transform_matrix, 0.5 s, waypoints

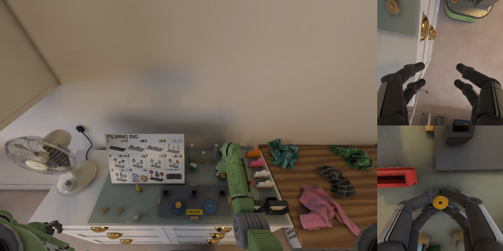R 516 -203 23, 0 0 -100, 0 100 0, 3, tips 19 -9 146, 18 10 146, -18 11 145, -18 -9 145. L 196 550 103, 0 0 -100, -99 -16 0, 59, tips 18 38 146, 18 -37 147, -18 -37 147, -18 37 147. Base. Camera 114 1 833, 72 0 -70, 0 -100 0
right matrix: -1.000 0.004 0.001 0.516 0.004 1.000 -0.002 -0.203 -0.001 -0.002 -1.000 0.023; gripper: 0.003; thumb: 0.019 -0.009 0.146; index: 0.018 0.010 0.146; middle: -0.018 0.011 0.145; ring: -0.018 -0.009 0.145
left matrix: 0.164 -0.986 -0.001 0.196 -0.986 -0.164 -0.005 0.550 0.004 0.002 -1.000 0.103; gripper: 0.059; thumb: 0.018 0.038 0.146; index: 0.018 -0.037 0.147; middle: -0.018 -0.037 0.147; ring: -0.018 0.037 0.147
base: 0.000 0.000 0.000

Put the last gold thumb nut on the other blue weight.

right matrix: -0.939 -0.343 0.001 0.488 -0.343 0.939 -0.003 -0.179 0.000 -0.003 -1.000 0.070; gripper: 0.000; thumb: 0.018 -0.001 0.143; index: 0.018 -0.002 0.140; middle: -0.018 0.000 0.141; ring: -0.018 0.002 0.141
left matrix: 0.164 -0.986 -0.001 0.196 -0.986 -0.164 -0.005 0.549 0.004 0.002 -1.000 0.104; gripper: 0.058; middle: -0.018 -0.038 0.147; ring: -0.018 0.038 0.147
